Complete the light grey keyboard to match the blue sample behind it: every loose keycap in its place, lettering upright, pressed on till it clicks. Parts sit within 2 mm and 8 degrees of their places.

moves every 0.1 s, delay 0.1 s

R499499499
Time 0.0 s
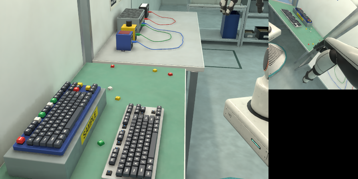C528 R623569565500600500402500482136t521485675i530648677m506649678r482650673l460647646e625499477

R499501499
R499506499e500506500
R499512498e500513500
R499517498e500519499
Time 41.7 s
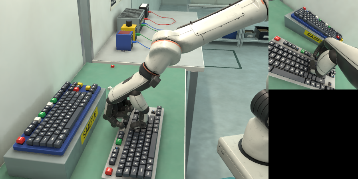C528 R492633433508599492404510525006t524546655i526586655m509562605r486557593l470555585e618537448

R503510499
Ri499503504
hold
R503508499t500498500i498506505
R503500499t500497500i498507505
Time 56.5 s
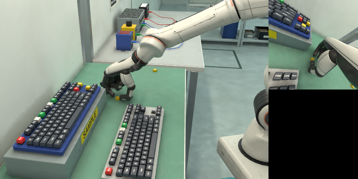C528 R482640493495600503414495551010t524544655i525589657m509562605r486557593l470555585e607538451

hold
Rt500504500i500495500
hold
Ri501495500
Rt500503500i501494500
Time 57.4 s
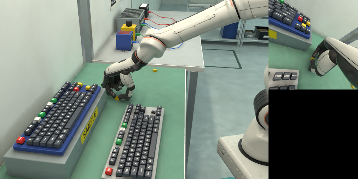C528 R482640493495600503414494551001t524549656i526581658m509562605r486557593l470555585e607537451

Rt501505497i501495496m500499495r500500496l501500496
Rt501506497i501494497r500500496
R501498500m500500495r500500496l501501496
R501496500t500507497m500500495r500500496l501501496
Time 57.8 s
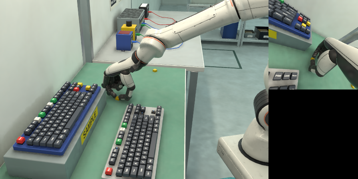C528 R482640493495600503414494551001t524549655i526580657m509561601r486557590l470555581e607537451

R501488499r500501496
R503476497500499500500m500500496r500501496l500501497
R511466490500496500500m500500496r500501496l500501497
R522463479500494500500t501507497m500500496r500501496l500501497
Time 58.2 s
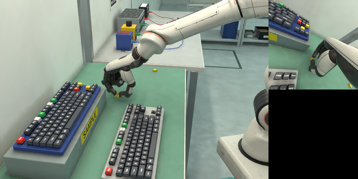C528 R483632492495600503414494550001t524549655i526581657m509561595r486557584l470557576e613537449

R532470469500491500500m500501496l500501497
R540482462499488499500r499502498
R539497463499489499500
R535508466499490499500m500502498r499502499l500501499
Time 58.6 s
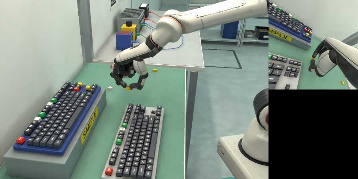C528 R497622478494600503407493537001t524549655i526581657m509562590r486559581l469558573e634539444

R525515475499492498500
R515518486499495498500
R507516493
R503510497
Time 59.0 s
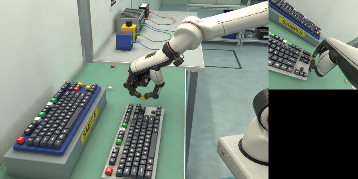C528 R506628469494600503404494528002t524549655i526581657m509564589r486560580l469559572e642541443

R501504499
R500502500499500500500
hold
hold
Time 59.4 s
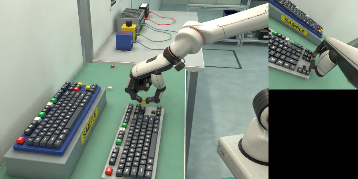C528 R506630468494600502404494528002t524549655i526581657m509564589r486560580l469559572e641541443

hold
R500503500
R500507500
R500508500
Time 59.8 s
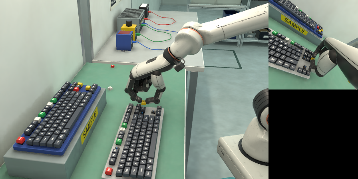C528 R506631468495600502404494528002t524549655i526581657m509564589r486560580l469559572e641540444

R500506500
hold
hold
hold
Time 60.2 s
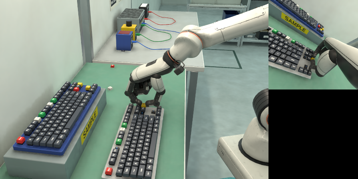C528 R506633468495600502404494528002t524549655i526581657m509564589r486560580l469559572e640540444

hold
R499500501
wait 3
Rt501503499i501497499
Rt500501500i500499500
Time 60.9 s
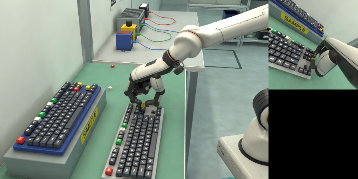C528 R506633468495600502404494528002t524549655i526581657m509564589r486560580l469559572e640540444

Rt500499500i500501500
Rt500498500i500502500
Rt500497500i500503500
R501499500t500497500i499506500m500498507r500499502l501497503
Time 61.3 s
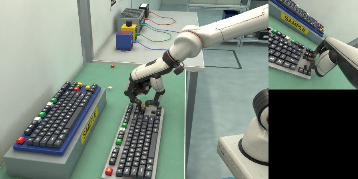C528 R506633468495600502404494528004t524547655i526582657m509564589r486560580l469559572e640540444

R505496501497500496500t500499500m500497510r500497509l501496505
R509493501495500492500m500498511r500499507l500499506
R510495501494500490500m499500509r500499504l501499505
R509498501494499490500m500500503r500500503
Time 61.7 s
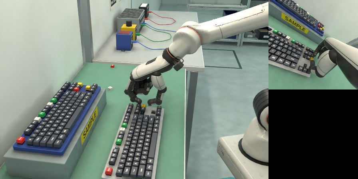C528 R509631468502600497404502528007t524546655i525587657m509561600r486558588l469556578e638540443

R505500501496499494500m500500503r500500503l501500502
Ri500499499m500501503r500500503l500500503
Rr500500503
Rr500500503l500500503
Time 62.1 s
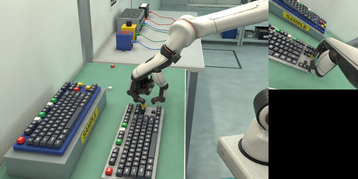C528 R511631468509599492404510527007t524546655i525587657m509562605r486558591l469555582e636539443

Rr500499502l501500502
R501504500
R501509500
R500512500
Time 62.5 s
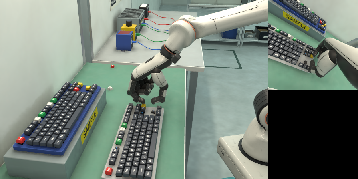C528 R511632468509599492404511527008t524546655i525587656m509562605r486557594l470555585e636539443

R500512500
R502511499
Ri499503504
hold
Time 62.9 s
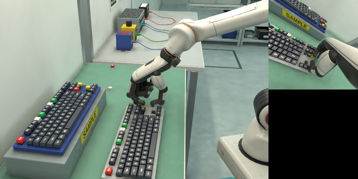C528 R511634468507599493404509527006t524546655i526585653m509562605r486557594l470555585e635539443

Ri499504505
R503507499t500498500i498507506
R503499499
R502490499i498508506
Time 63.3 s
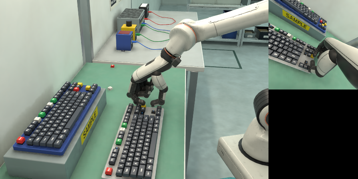C528 R511633468507599493404509527008t524545655i525586655m509562605r486557594l470555585e636539443

R501486502i498507504
R500483507500499499500i500502500
R502481520500494500500i501497497
R504479534501490501500
